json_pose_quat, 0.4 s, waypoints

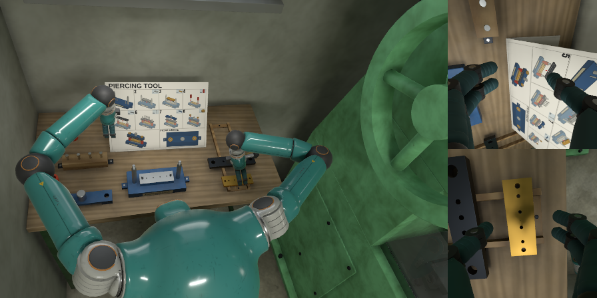R 338 -356 80, -5 -28 -96, -98 20 0, 74, tips 0 -46 146, 12 45 147, -12 45 146. L 609 102 210, 34 -9 -94, 91 -22 35, 61, tips 0 40 146, 12 -39 147, -12 -39 147. Base. Camera -297 208 1216, 52 -37 -77, -38 -91 18
{"right": {"position": [0.338, -0.356, 0.080], "rotation": [0.110, 0.626, -0.766, 0.093], "gripper": 0.074, "thumb": [0.000, -0.046, 0.146], "index": [0.012, 0.045, 0.147], "middle": [-0.012, 0.045, 0.146]}, "left": {"position": [0.609, 0.102, 0.210], "rotation": [0.142, 0.773, 0.609, 0.106], "gripper": 0.061, "thumb": [0.000, 0.040, 0.146], "index": [0.012, -0.039, 0.147], "middle": [-0.012, -0.039, 0.147]}, "base": [0.000, 0.000, 0.000]}

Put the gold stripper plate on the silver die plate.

{"right": {"position": [0.339, -0.358, 0.073], "rotation": [0.116, 0.645, -0.749, 0.097], "gripper": 0.073, "thumb": [0.000, -0.044, 0.146], "index": [0.012, 0.043, 0.147], "middle": [-0.012, 0.043, 0.146]}, "left": {"rotation": [0.141, 0.777, 0.605, 0.107], "gripper": 0.063, "thumb": [0.000, 0.042, 0.146], "index": [0.012, -0.039, 0.146], "middle": [-0.012, -0.039, 0.146]}}
